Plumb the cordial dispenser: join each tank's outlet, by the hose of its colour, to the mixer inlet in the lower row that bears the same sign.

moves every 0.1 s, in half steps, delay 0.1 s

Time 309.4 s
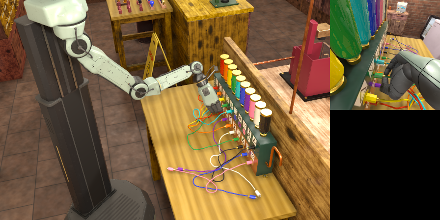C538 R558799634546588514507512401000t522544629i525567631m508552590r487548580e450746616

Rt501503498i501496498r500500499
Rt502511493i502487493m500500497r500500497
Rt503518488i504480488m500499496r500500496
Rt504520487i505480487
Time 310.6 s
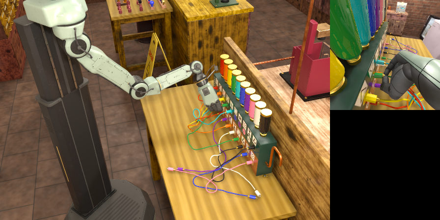C538 R558798634546588513506512401000t522547627i525565630m508552579r487550571e450746617

R523496508
R526496510t504519489m500502498r500501498
R529496511
hold
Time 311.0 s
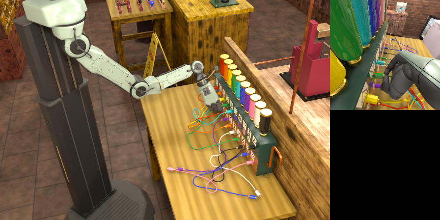C538 R559798633546588513506512401000t521548627i525566629m508554576r486551568e451745617

hold
R526496513
hold
R521496513
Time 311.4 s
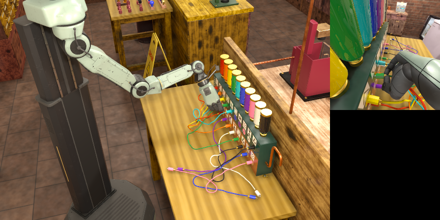C538 R560798634546588513506512401000t518549626i525567630m508555575r486551567e452745617

R519500517
R517504522
R519504521
R523500517500496500500
